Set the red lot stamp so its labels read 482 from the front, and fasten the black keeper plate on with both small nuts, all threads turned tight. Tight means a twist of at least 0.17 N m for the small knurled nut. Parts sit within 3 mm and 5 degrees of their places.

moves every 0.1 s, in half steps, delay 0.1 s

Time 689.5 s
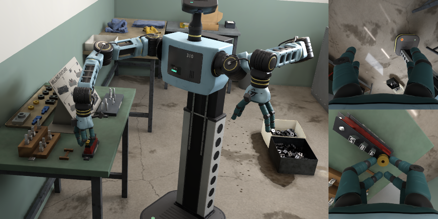C525 R423702591499600500559500419025t518479630i519520630m481509627r481491627e433622663 L585640537500600500423500564112t519566631i519434631m481434631r481566631e635589595

R500500500500490500500t501500501m500509503r500492503
R506498495500450500500i500501500m500510503r500490503
R514498492500402500500m500509503
R518498491500366500500r500494502
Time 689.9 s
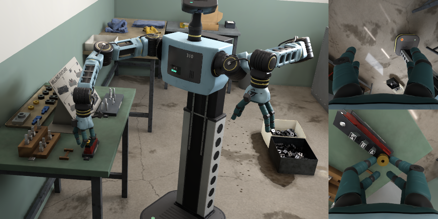C525 R424702589499600500583501444026t519479631i519521630m481519630r481482630e433623662 L585640537500600500423500564112t519566631i519434631m481434631r481566631e635589595

R522500493500352500500r500497501
R523500497500350500500r500497501
R524500505500348500500t500504501i500496501m500497501r500503501
R523498510500348500500
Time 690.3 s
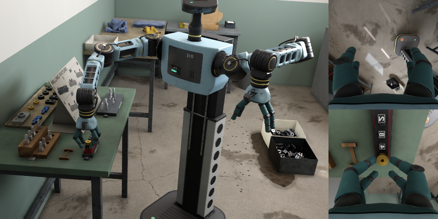C525 R427702588499600500598501518025t519479631i519521631m481520631r481480631e434624662 L585640537500600500423500564112t519566631i519434631m481434631r481566631e635589595

R521498514500364500500t500505500m500496500
R509498508500448500500t500505498i500494498m500494498r500505498
R494500499500544500500t500514494i500481492m500482492r500518492
R484500495500618500500t500520490i500471485m500473486r500527486e509500486
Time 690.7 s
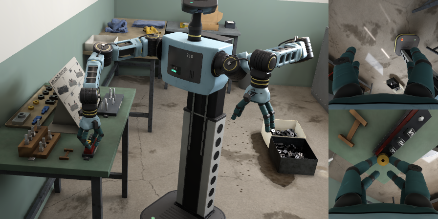C525 R429702589499600500587501549019t519482631i519517631m481508628r481491628e433624663 L585640537500600500423500564112t519566631i519434631m481434631r481566631e635589595

R479498496500646500500t500518492i500474487m500479489r500521489e509498486
R476498501500652500500t500517493i500476489m500488494r500512494e507496490
R478496507499652498500t500512495i500482492m500492496r500508496e502494496
R478496511497652500500t500504499i500494498m500497499r500503499
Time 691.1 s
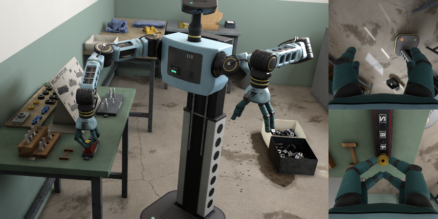C525 R425702589500600500593500463019t519482630i519517631m481506627r481494627e434623661 L585640537500600500423500564112t519566631i519434631m481434631r481566631e635589595

R484498515498636501500t500499500i500501500m500501500r500499500
R493498508500552500500t500497500i500504500m500503500r500497500
R507498500500456500500t500497500i500504500m500503500r500497500
R517498492500384500500
